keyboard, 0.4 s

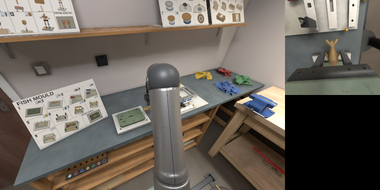R 59 568 611, 0 100 0, 41 0 -91, 51. Base. Camera 1510, 0 60 80, 100 0 0

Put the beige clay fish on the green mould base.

> a99 f8 s38 x10
